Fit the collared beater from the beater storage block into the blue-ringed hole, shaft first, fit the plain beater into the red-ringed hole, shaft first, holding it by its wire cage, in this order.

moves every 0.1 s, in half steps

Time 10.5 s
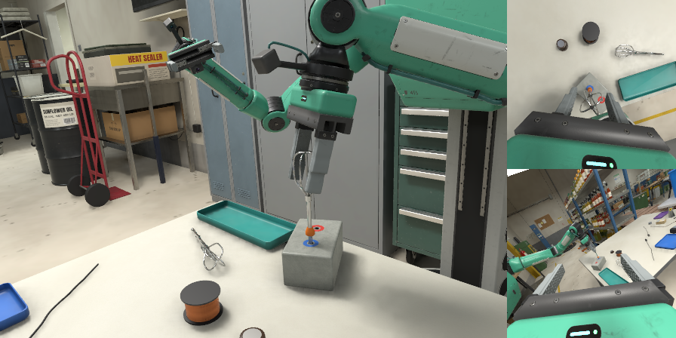C516 R467499487530508405408527473110e514550579 L514543376475597493475500597055e615521367

L509470503
L516448504
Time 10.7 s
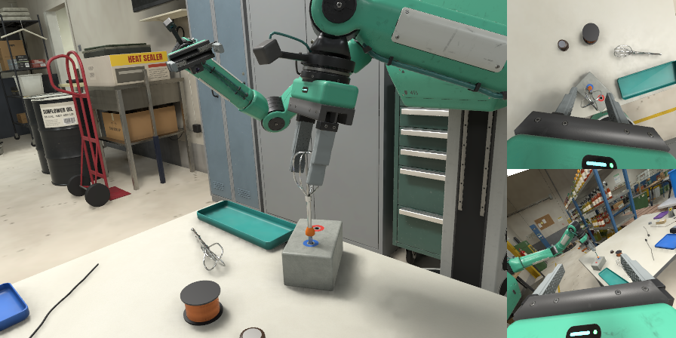C516 R467499487530508405408527473110e514550579 L515539377475597493475501597055e615520366

L521436507500502503505
L531440505500506511500
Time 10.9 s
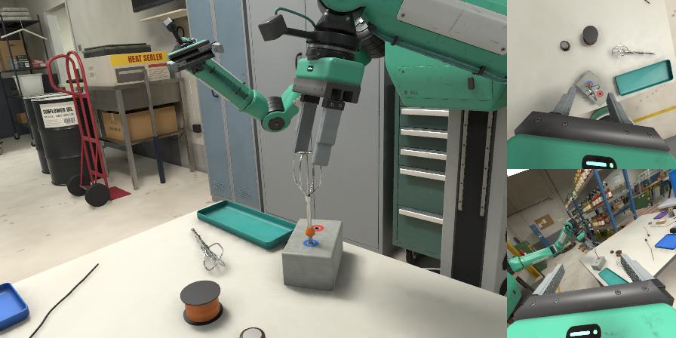C516 R467499487530508405408527473110e514550579 L517532378473596493476500597060e616517365

L540462505501512523509
L547494503504520534500
